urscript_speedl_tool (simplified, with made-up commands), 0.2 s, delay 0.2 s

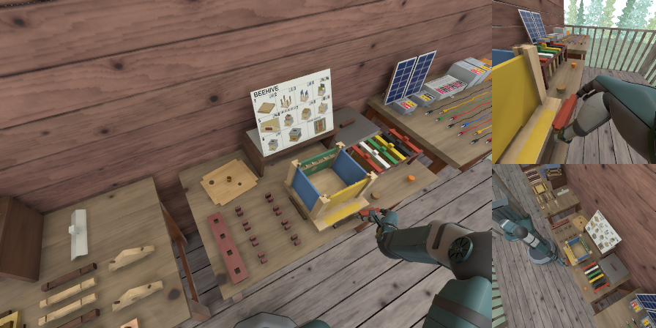R 495 794 356, -18 79 58, 95 0 30, 54, tips 16 -1 125, 15 93 126, 6 44 68. Base. Head 70 53. Camera 873, 0 79 61, 100 0 0

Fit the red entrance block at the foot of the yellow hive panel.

speedl(in_tool([0.048, -0.125, 0.096, 0.15, 0.00, -0.20]), a=5)
rq_move(151)
set_thumb([0.000, 0.000, 0.000])
set_index([0.000, 0.000, 0.000])
set_middle([0.000, 0.000, 0.000])
set_base([0.000, 0.000, 0.00])
set_head([0.00, 0.00])
